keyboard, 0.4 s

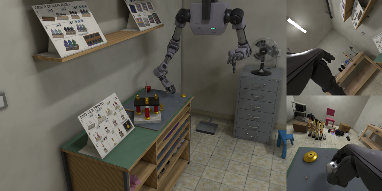R 223 903 2255, 25 95 18, 54 2 -84, 37, tips 14 20 124, 23 73 125, 5 72 125, -12 41 58, -27 38 53. L 596 548 1783, -32 65 -69, 48 73 48, 96, tips 15 12 123, 26 -105 124, 5 -106 125, -16 -106 122, -40 -102 103. Base. Camera 975, -2 38 92, 100 4 0

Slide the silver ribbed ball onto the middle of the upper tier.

R> a23 r27 s38 k1 e7 l1 x15 ring 0 1 -2 little 0 1 -2
